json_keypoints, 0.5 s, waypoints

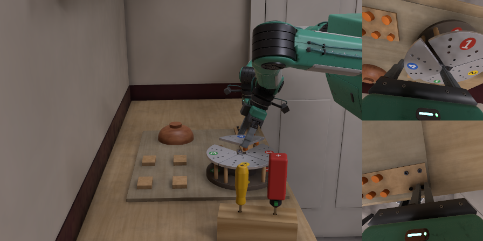R 372 -343 36, 1 1 -100, -6 -100 -1, 10. L 462 -13 107, 38 0 -92, 7 100 3, 96. Base. Camera 743 1322 635, -5 -95 -32, -100 6 -2
{"right": {"points": [370.9, -343.4, 155.5, 373.2, -327.9, 35.6, 371.3, -357.6, 35.4]}, "left": {"points": [416.3, -12.3, 218.1, 466.4, 45.0, 108.8, 458.5, -70.3, 105.9]}, "base": [0.0, 0.0, 0.000]}

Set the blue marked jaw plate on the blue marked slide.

{"right": {"points": [371.2, -342.7, 155.5, 373.1, -332.0, 35.6, 371.8, -352.3, 35.5]}, "left": {"points": [431.4, 0.9, 207.7, 480.8, 52.6, 97.9, 474.0, -52.2, 95.8]}, "base": [0.0, 0.1, 0.000]}
